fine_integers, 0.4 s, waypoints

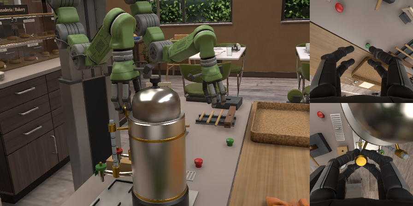R 552 -296 1032, 4 -1 -100, 38 -93 3, 2, tips 20 -10 146, 18 7 146, -18 9 147, -18 -9 146. L 591 115 959, 10 14 -98, -82 57 0, 34, tips 19 25 147, 18 -25 146, -18 -25 147, -18 25 147. Base. Camera 1271 -882 1331, -68 67 -29, 71 70 -5
55172,-29579,103234,30629,5976,632,162,1981,-1017,14581,1842,744,14598,-1842,921,14683,-1842,-858,14557,59064,11484,95938,-13785,26471,1245,3385,1856,2485,14656,1842,-2500,14641,-1842,-2482,14672,-1842,2469,14702,0,0,0

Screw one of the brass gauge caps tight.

55178,-29465,103418,30655,5939,692,1049,1930,-1240,14410,1842,1983,14438,-1842,1076,14393,-1842,-2143,14554,59014,11573,95954,-13782,26464,1198,3345,1856,2493,14655,1842,-2510,14635,-1842,-2468,14664,-1842,2478,14696,-5,-45,-5
